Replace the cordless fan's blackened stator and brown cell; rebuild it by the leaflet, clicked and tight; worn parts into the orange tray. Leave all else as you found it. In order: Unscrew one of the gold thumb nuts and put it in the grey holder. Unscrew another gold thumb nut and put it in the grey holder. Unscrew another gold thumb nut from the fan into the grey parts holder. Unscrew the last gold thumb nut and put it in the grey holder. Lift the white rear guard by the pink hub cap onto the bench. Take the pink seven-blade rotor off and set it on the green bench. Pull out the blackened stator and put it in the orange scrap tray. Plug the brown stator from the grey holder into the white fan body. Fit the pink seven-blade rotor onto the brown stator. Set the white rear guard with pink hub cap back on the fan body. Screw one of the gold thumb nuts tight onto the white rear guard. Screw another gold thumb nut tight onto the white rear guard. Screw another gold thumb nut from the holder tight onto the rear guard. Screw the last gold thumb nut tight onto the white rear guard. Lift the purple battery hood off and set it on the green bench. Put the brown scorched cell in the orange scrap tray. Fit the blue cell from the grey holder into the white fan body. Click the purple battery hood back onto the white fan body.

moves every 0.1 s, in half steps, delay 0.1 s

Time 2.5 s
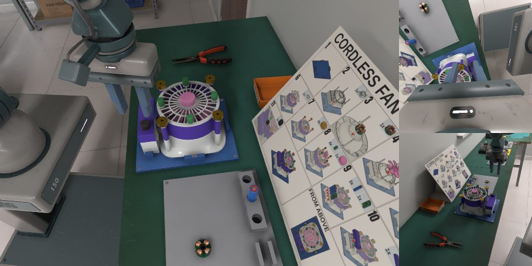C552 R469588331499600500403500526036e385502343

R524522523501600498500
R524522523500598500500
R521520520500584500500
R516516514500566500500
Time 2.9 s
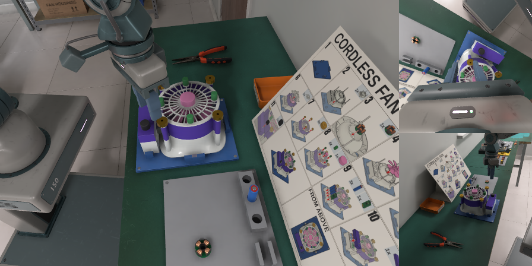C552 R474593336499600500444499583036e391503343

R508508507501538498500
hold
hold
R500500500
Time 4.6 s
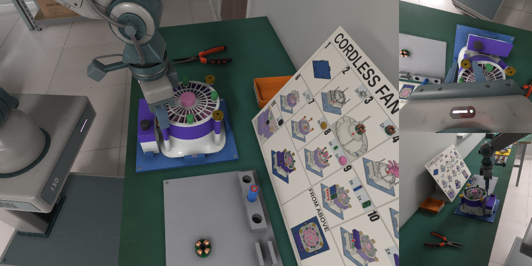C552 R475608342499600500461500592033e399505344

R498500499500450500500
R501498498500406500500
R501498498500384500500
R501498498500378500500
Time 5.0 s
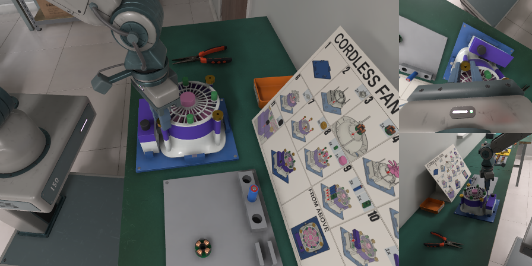C552 R475609342500600500432500573022e400505343

R501498498500376500500
R501500498500378500500
R501500498500378500500
R501500498499378502500
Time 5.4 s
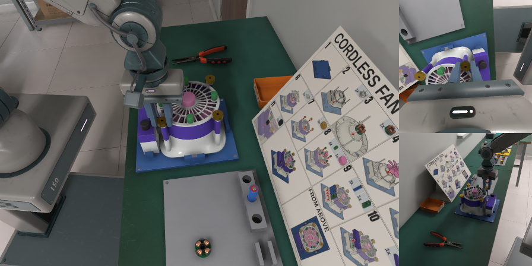C552 R475609342500600500400500493022e400505342

R501500498499378502500
R501500498500378500500
R501500498500378500500
R501500498500378500500
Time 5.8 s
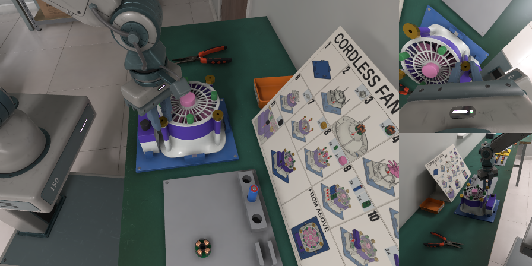C552 R475609342500600500443500418022e400505341

R501500498500378500500
R501500498499378502500
R501500498499378502500
R501500498500378500500e499502485
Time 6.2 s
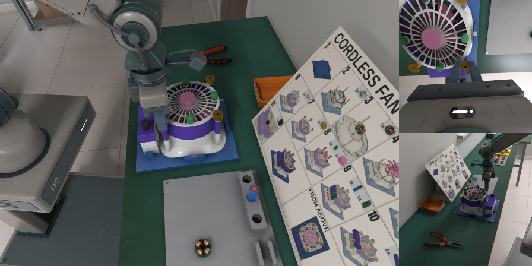C552 R475609342500600500529501404022e400505339

R501500498500378500500
R501500498500378500500
R501500498500378500500
R501500498500378500500
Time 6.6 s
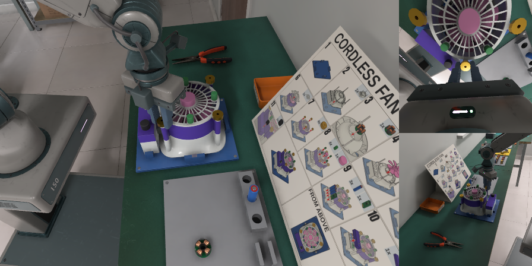C552 R475609342500600500593500462022e400505336

R501502498500378500500
R501502498499378502500
R501502498499378502500
R501502498499380502500e501502479
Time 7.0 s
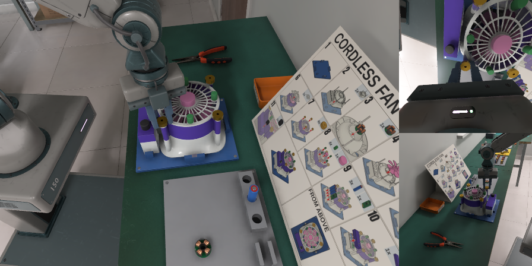C552 R475609342500600500587500549022e400506334

R501502498499392502500
R501502498499410502500
R501502498500446500500
R501502498500480500500
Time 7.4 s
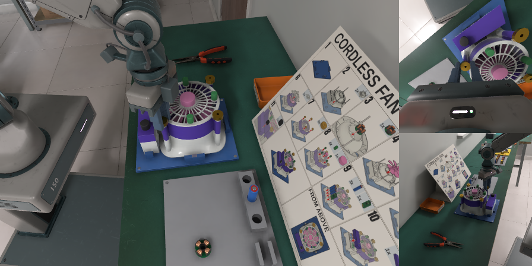C552 R475609342500600500528500596022e400506331

hold
hold
R501502498500550500510
R501502498500600500509
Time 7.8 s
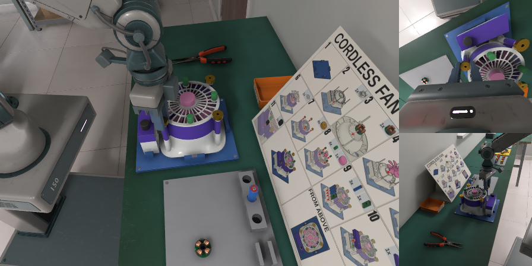C552 R475609342500600500518500598022e400506331

R500500500500622500500
R499498502498622499500
R500498500498622499500
R500500500501622498500
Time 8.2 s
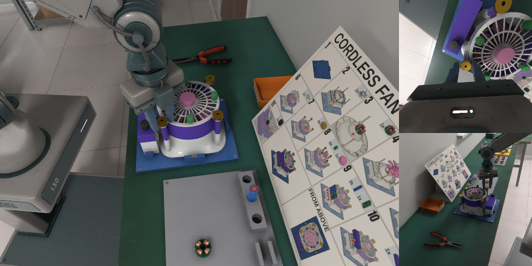C552 R475609342500600500583500555031e400506334

R500500500501622498500
R500500500500622500500
R500500500500622500500
R500500500500622500500
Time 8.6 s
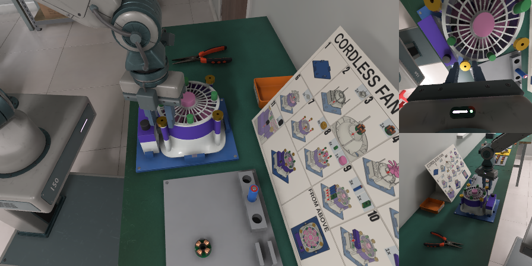C552 R475609342500600500595500470031e400505336

R499498502500622500500
R500498500500620500500
R500500500500620500500
R500500500500622500500
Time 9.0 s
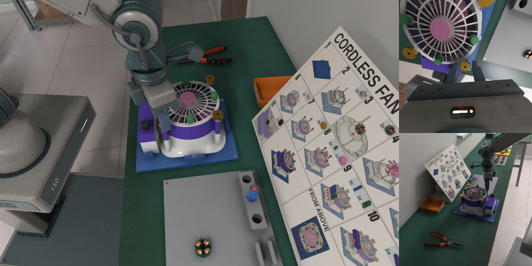C552 R475609342500600500536500407031e400505339

R500500500498622499500
R498500499499622497500
R500500500501622498500
R500500500501622498500
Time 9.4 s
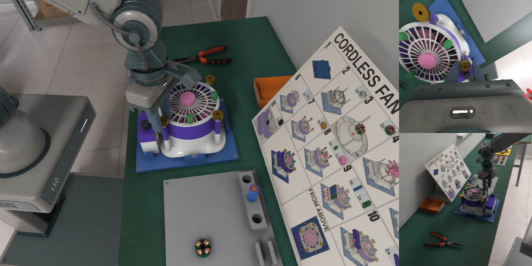C552 R475609342500600500450500413031e400505341

R500500500500622500500
R500500500500622500500
R501500498500622500500
R500500500501622498500
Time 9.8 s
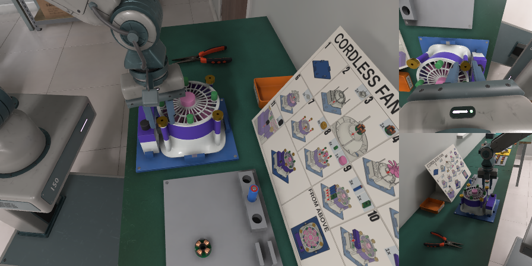C552 R475609342500600500401500485031e400505342

R500498500501622498500
R500498500500614500500
R500500500500572500500
R500502500500518500469
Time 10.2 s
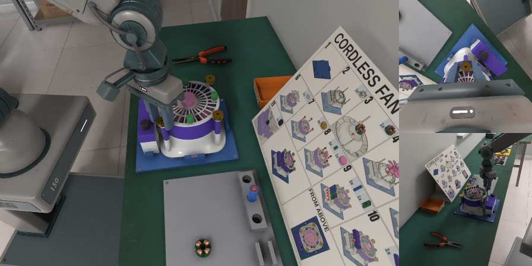C552 R475609342500600500425500566031e400505344

R500500500500454500500
R500500500500406500500
R500500500500382500500
R500500500500376500500
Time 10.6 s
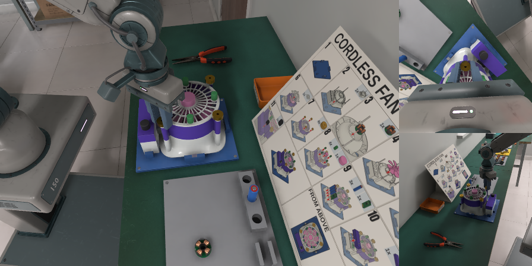C552 R475609342500600500412500548023e400505343

R500500500500378500500
R500500500500378500500e501500485
R500500500499378502500
R500500500499378502500
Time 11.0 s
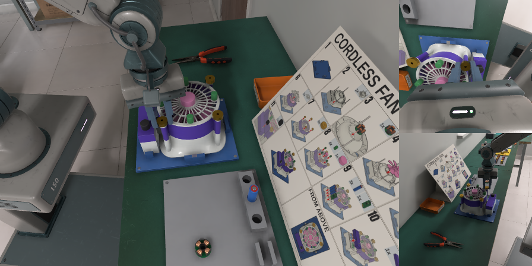C552 R475609342500600500408500461023e399505342

R500500500499378502500
R501500498499378502500
R501500498499378502500
R501500498500378500500
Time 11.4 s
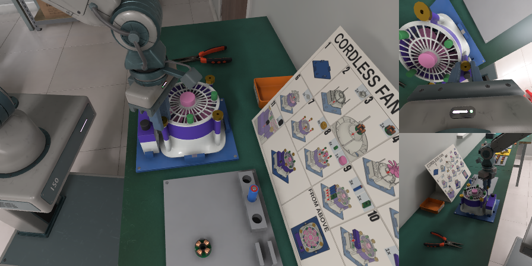C552 R475609342500600500473500404023e400505340

R499500497500378500500
R499500497500378500500
R499500497500378500500
R501502498499378502500
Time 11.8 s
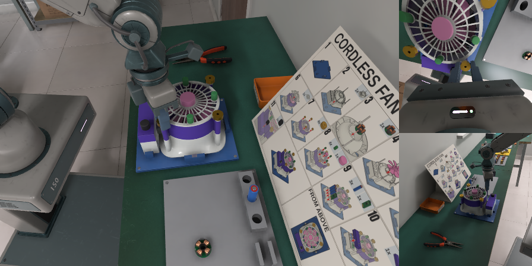C552 R475609342500600500558500419023e400505338

R501502498499378502500
R501502498500378500500
R501502498500378500500e500502483
R501502498500378500500
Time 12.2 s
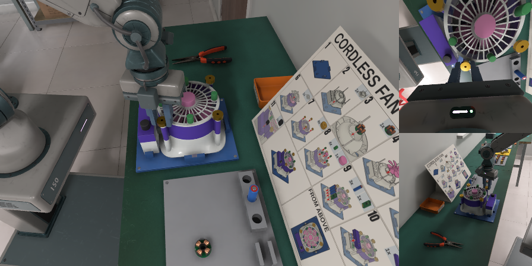C552 R475609342500600500600500494023e400505336

R501502498500378500500
R501502498499378502500
R501502498499378502500
R501502498500386500500
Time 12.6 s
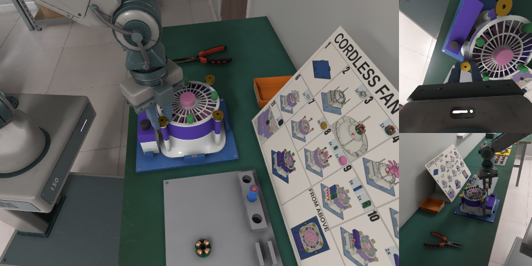C552 R475609342500600500567500574023e400506333

R501502498500428500500
hold
R501502498500496500500
hold
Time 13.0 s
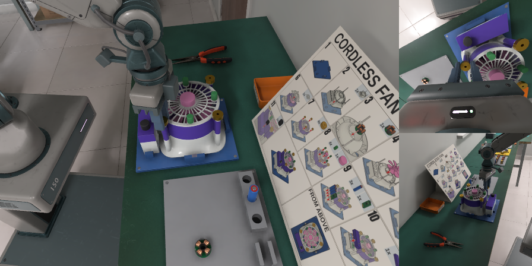C552 R475609342500600500519500598023e400506331

hold
R501502498500550500510
R501502498500600500508
R500502500499622497500
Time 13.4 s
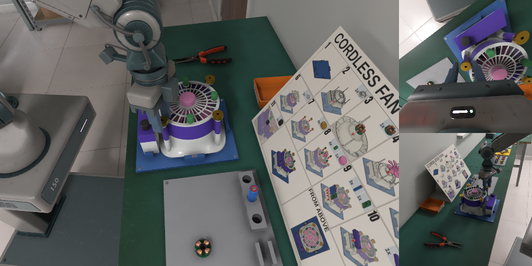C552 R475609342499600500541500591032e400506332

R500498500499624497500
R500498500500622500500
R500500500500622500500
R500500500500622500500
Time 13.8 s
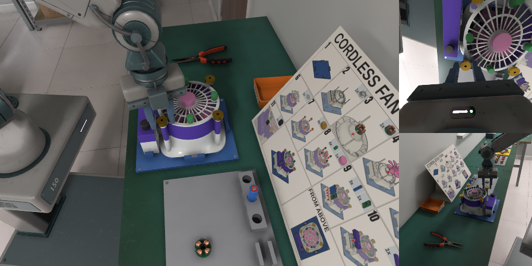C552 R475609342500600500597500525031e400505335

R500498500500622500500
R500500500500622500500
R500500500498622499500
R500500500498622499500
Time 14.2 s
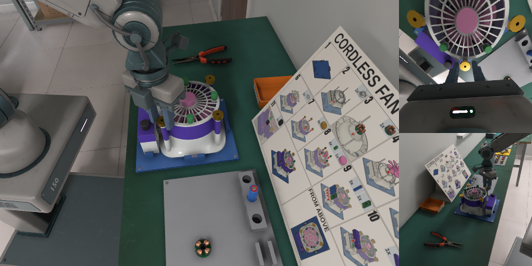C552 R475609342500600500580500440031e400505337

R500500500501622498500
R500500500501620498500
R500498500500620500500
R500498500500622500500
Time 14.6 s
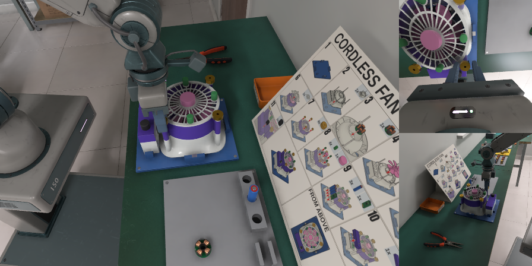C552 R475609342500600500504500400031e400505339

R500500500501622498500
R500500500501622498500
R500500500500622500500
R500500500500622500500
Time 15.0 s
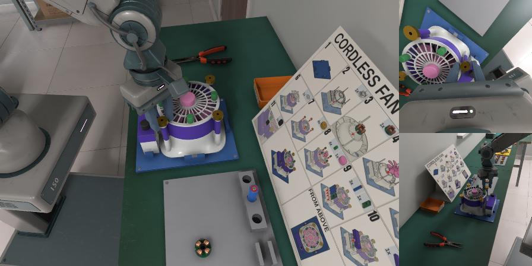C552 R475609342500600500424500435031e400505341

R500500500500622500500
R500500500500622500500
R500500500501622498500
R500500500501622498500
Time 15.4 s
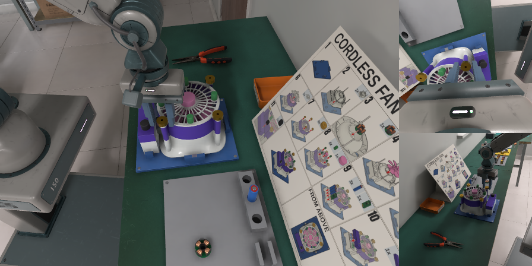C552 R475609342499600500402499518031e400505343

R500500500500614500500
R500500500500572500500
R500500500500518500469
R498498499500454500500
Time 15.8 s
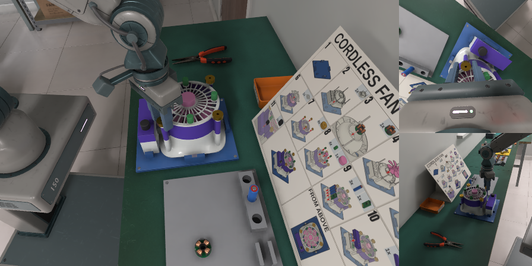C552 R475609342500600500433500574028e400505344

R501500498500406500500
R501500498500382500500
R501500498500378500500e500500487
R500500500500378500500
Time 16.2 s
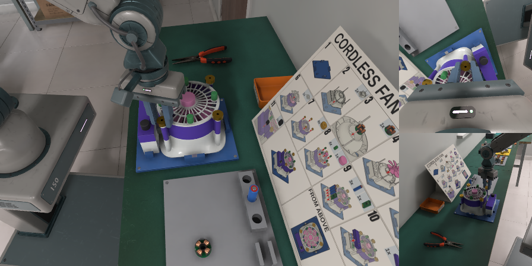C552 R475609342500600500401500516023e400505343

R500500500500378500500
R500500500500378500500
R501500498500378500500
R501500498500378500500
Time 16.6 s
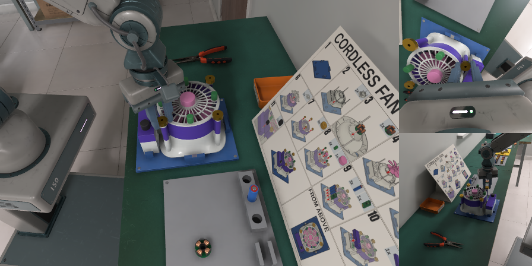C552 R475609342500600500426500433023e400505341

R501500498500378500500
R501500498499378502500
R501500498497378501500
R501500498498378499500
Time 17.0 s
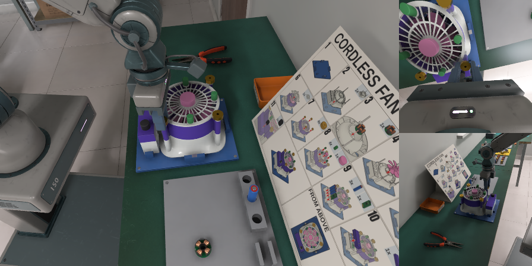C552 R475609342500600500506500400023e400505340

R501500498500378500500
R501500498500378500500e499502485
R501500498500378500500
R501502498500378500500
